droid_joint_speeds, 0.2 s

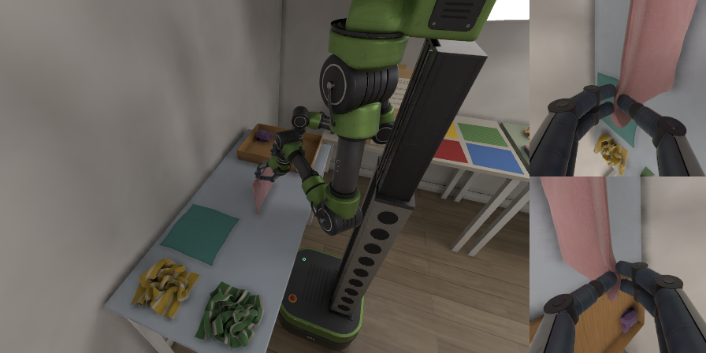R joints -14 -27 129 -1 -97 14, 383 -171 1029, 70 0 -72, 72 0 70, 0, tips 0 -9 144, 12 6 147, -12 7 147. L joints -46 -14 119 -3 -102 45, 385 15 1029, 70 0 -72, -72 0 -70, 1, tips 0 7 146, 12 -10 148, -12 -10 147. Torso joints 816. Base. Camera 70 789 1760, 27 -70 -66, -93 -36 0

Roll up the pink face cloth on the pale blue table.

[0.02, -0.01, 0.00, 0.00, 0.01, -0.02, 1.00, 0.000, 0.000, 0.000, 0.000, 0.000, 0.000, 0.000, 0.000, 0.000, -0.03, 0.00, 0.00, 0.00, 0.00, 0.03, 1.00, 0.000, 0.000, 0.000, 0.000, 0.000, 0.000, 0.000, 0.000, 0.000, 0.000, 0.000, 0.000, 0.00]
